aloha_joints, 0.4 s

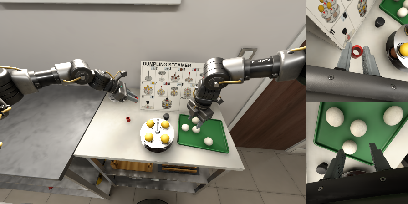R joints 107 21 -118 104 -65 10 51, 512 -166 92, 1 0 -100, -85 -52 -1, 50. L joints 90 44 -98 97 -39 10 -102, 610 152 136, 25 -66 -71, -94 -35 -1, 22. Torso joints 749. Base. Camera 131 8 589, 71 7 -70, 9 -100 0
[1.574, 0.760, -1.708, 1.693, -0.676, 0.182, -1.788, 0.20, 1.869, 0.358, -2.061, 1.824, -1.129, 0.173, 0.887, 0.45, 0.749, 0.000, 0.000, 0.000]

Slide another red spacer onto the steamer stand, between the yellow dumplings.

[1.646, 0.757, -1.656, 1.969, -0.735, 0.148, -1.667, 0.00, 1.825, 0.403, -2.111, 1.801, -1.095, 0.126, 0.697, 0.45, 0.747, 0.000, 0.000, 0.000]
